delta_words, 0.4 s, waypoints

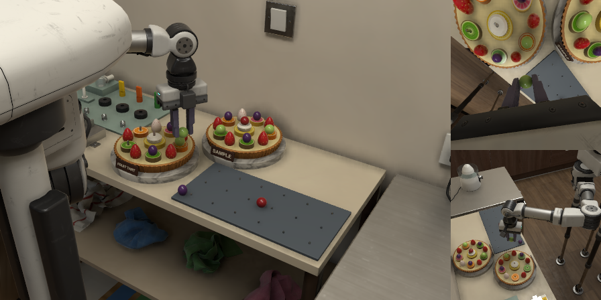R -87 592 1083, 0 100 0, 89 0 45, 25. Base. Camera 729, 1 51 86, 100 -3 0

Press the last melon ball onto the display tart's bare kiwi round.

R left 139 down 10 away 57 tipaway 0 close 13 B500500500
